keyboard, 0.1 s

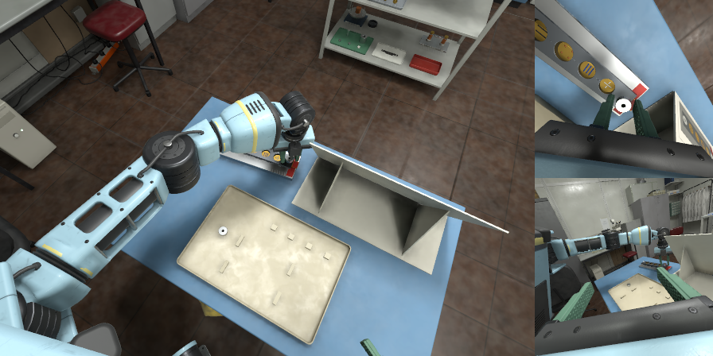R 107 494 -59, -52 7 85, 85 4 52, 110. L 73 725 456, 0 100 0, 99 0 13, 33. Base. Camera 783, 1 88 47, 100 -1 0

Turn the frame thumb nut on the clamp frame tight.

L> q12
